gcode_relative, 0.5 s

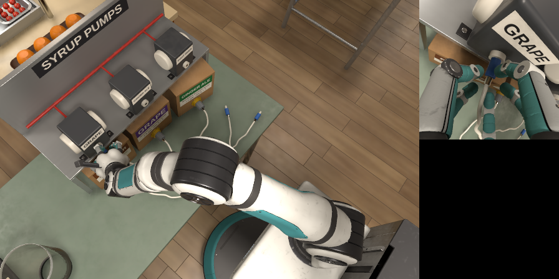R 706 171 276, 66 -20 -72, -33 -94 -4, 36, tips 0 -26 146, 24 -8 147, 15 20 146, -16 21 147, -24 -8 147. Base. Camera 245 256 1321, 21 -31 -93, -77 -64 4

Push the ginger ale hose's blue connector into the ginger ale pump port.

G91 G1 X-37.4 Y-20.7 Z53.4 A0.6 B0.3 C-1.8 S35.6
